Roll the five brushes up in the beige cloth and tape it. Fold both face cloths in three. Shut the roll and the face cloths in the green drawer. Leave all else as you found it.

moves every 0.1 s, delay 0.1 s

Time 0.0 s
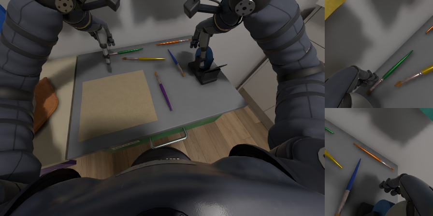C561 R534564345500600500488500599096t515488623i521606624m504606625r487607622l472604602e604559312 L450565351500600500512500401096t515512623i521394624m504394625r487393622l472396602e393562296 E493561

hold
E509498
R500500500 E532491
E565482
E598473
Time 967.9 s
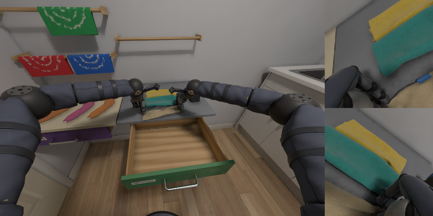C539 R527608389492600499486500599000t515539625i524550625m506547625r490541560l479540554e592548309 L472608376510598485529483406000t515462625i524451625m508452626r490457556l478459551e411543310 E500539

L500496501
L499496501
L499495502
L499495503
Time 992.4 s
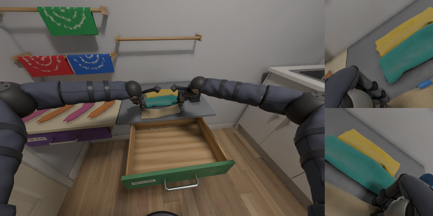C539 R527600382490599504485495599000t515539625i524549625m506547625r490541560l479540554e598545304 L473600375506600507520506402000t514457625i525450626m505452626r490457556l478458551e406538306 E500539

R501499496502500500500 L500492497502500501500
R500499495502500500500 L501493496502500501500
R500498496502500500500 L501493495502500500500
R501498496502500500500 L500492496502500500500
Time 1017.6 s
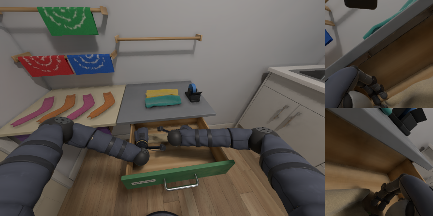C539 R536642354520597515552476582016t515532624i524563626m506563625r490542564l478540558e588581306 L475641358496584555516555418013t515467624i524437626m507440625r490460565l478460556e413571310 E500539

R503499500501500500500t500495500r500499501 L500498500t500505499r500500501l501500502
R503500500r500499501l501499501 Lt500503500i500501500r500500501
R502500500t500500501 L500499500l500500502
R502500500r500499501 L500499500t500500501
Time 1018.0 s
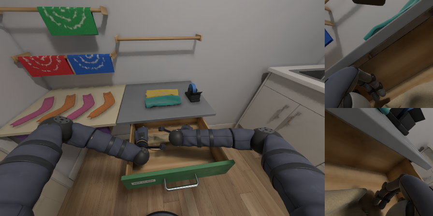C539 R537641354520597516552476582020t515528624i523563625m506564625r490541565l479539559e590581305 L475640358496584555516555418020t515471624i524436625m506437625r490460566l479460558e413571310 E500539

R501500500500500499500t500501500 Lt500499501l500500501
Rt500501500 Ll501501501
hold
Rt499501500
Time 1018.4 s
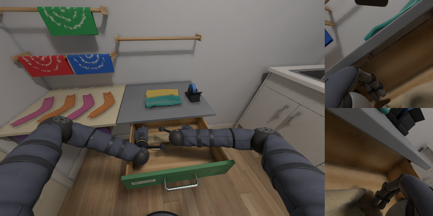C539 R537641354521597516552475582019t515530625i523563625m506564625r490540566l479539560e590581305 L475640358496584555516555418019t515470625i524436625m506436625r490460566l479461560e413571310 E500539

Rt499499500i500502500m500502500 L500499500t500502500i500498500m500498500
R500499500
R501498499501498501500t500498500i500502500 L500498499
R502496499501497501500 L499496498500501500500
R503495499501496501500e509493498 L499495498499501500500
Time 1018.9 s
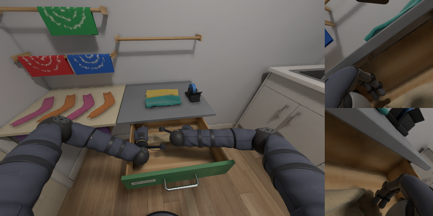C539 R537641354520597517550475583023t515528625i523565625m506566625r490540566l479539560e591580305 L475639358496584555516555418023t515472625i524434625m506435625r490460566l479461560e412570309 E500539

R503493499502494501500e511492497 L500494498499501500500
R503493498503494501500e513492496 L500494497499501500500
R504494498502494501500 L499494497
R503494498502495501500 L499495498499501501500
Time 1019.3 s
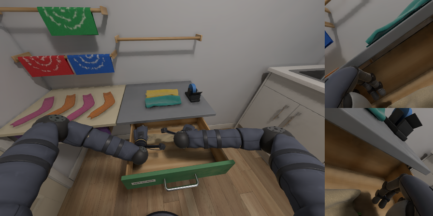C539 R539638354516596522543473586023t515528624i523566625m506566625r490540566l479539560e596577303 L474637357497584554515553417023t515472625i524434625m506435625r490460566l479461560e411568309 E500539

R502495499501496501500 L500496499
R501497499
R501499500501499500500 L500499500
hold
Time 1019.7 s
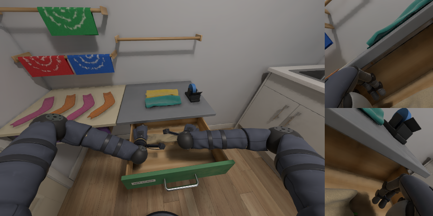C539 R539637353515596524540472587023t515528624i523566625m506566625r490540566l479539560e598576302 L474636356496585553514553416023t515472625i524434625m506435625r490460566l479461560e410567309 E500539

R500500500
hold
Rt500496500i500504500m500504500 L500499499t500504500i500496500m500496500
R500498500500499500500t500489500i500511500m500511500 L501498498t500511500i500489500m500489500
R500495499501496501500 L501496496499501499500
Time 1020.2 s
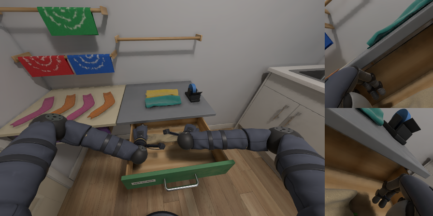C539 R539636353515596524539472588032t515523625i523570625m506570625r490540566l479539560e599576302 L474635356497585553514553416032t515477625i524430625m507430625r490460566l479461560e410567309 E500539

R499491498502493501500 L502492493498501499500
R499489497502491501500 L502488491497501499500
R498487497503490501500 L503486490497502499500m500498500e497487500
R498485497503489502500 L503484489496502499500e496487499
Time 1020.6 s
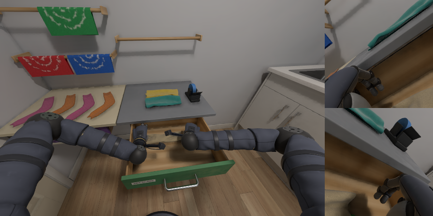C539 R539632353510595529529469591045t515517624i523576625m506577625r490540566l479539560e604573299 L475631352499587550513550414044t515483625i524424625m506424625r490460566l479461560e408563309 E500539

R499485497503488502500 L504485488496502499500e494490498
R499484498503488502500 L503483489496502499500e494487498
R498481499502488502500 L503481492496502499500
R498477500501489502500 L504478495495502499500
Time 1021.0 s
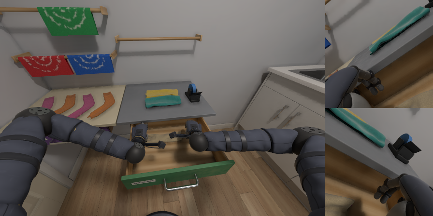C539 R537624352502594534513466593045t515517624i523576625m506577625r490540566l479539560e611568295 L477624348502590544511544411045t515483625i524423625m507423625r490460566l479461560e405558308 E500539

R497473502500489502500e515482490 L505475498495502499500
R497471503499489502500e513478491 L505471501495503499500
R497470504498489502500 L505470502494503499500
R497471504498490502500 L505471503494503499500e495476495
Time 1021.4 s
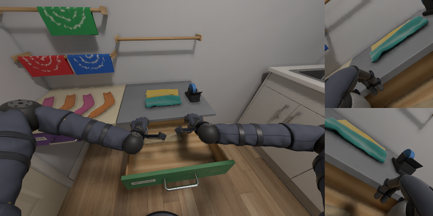C539 R536612353494594532498468595045t515517624i523577625m506577625r490540566l479539560e616560291 L479612347505593537508536407045t515483625i524423625m507423625r490460566l479461560e403549306 E500539

R496473508498490502500 L505473507495503499500
R496476512498491502500 L505476512495503499500
R495481519497492501500 L505481518495503499500
R493485525496493500500 L505485525496503499500
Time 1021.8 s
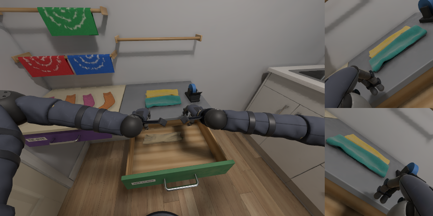C539 R534602358487595528486471595045t515517624i523577625m506577625r490540566l479539560e618554290 L482602352507595529504529404045t515483625i524423625m507423625r490460566l479461560e401542304 E500539

R492487528496494500500 L504488529496504499500e502491499
R492489529496494500500e486487513 L504489531496504499500e503491500
R492489530496494500500 L504489531496503499500e506492502
R492489530496495500500 L504489531496503499500
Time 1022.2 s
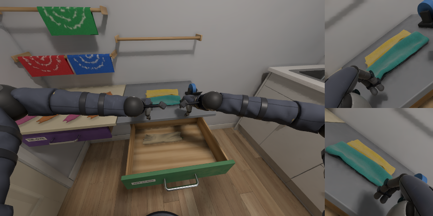C539 R530597371485597520477477595045t515517624i523577625m506577625r490540566l479539560e612548295 L484597365510597523499523403045t515483625i524423625m507423625r490460566l479461560e403538305 E500539

R493491529496496499500 L504491530496503499500
R493493528497496499500 L503494528497503499500
R495496526498497500500 L501496526497502500500
R496499524498498500500 L499499524498501500500
